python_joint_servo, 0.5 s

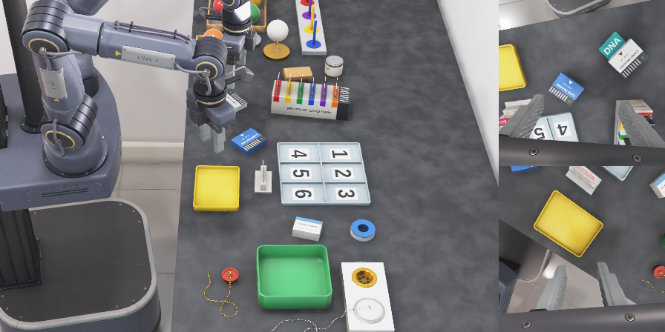R joints 25 -1 7 93 -16 80 -44, 361 -393 202, 3 4 -100, 46 -89 -2, 36. L joints -43 54 7 50 -19 92 23, 462 -144 192, -1 0 -100, 45 90 0, 90. Torso joints 403. Camera 136 -1720 1380, 17 71 -68, 98 -21 2
right.servo_j([0.435, -0.013, 0.121, 1.627, -0.284, 1.404, -0.768])
right.gripper.move(0.036)
left.servo_j([-0.750, 0.937, 0.120, 0.870, -0.326, 1.607, 0.405])
left.gripper.move(0.090)
torso.move(0.403)

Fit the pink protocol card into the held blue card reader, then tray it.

right.servo_j([0.403, 0.165, 0.159, 1.503, -0.276, 1.370, -1.056])
left.servo_j([-0.726, 1.109, 0.172, 0.833, -0.392, 1.478, 0.082])
